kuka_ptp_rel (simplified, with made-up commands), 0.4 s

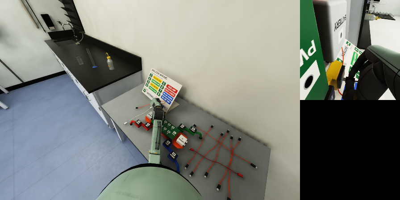R joints 7 13 101 6 -43 -72, 762 -96 98, 65 -58 -49, 71 70 10, 1, tips 22 42 129, 24 69 131, 8 54 78, -14 51 68. Torso joints 587. Base. Head 0 44. Camera 112 0 772, 72 0 -69, 0 -100 0

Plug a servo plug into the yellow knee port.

PTP_REL {A1 -0.02, A2 -0.15, A3 -0.51, A4 0.04, A5 0.64, A6 -0.07}
GRIP(0.0)
SET_thumb({thumb_x 1.2, thumb_y 4.9, thumb_z -2.2})
SET_index({index_x 1.5, index_y -4.9, index_z -3.0})
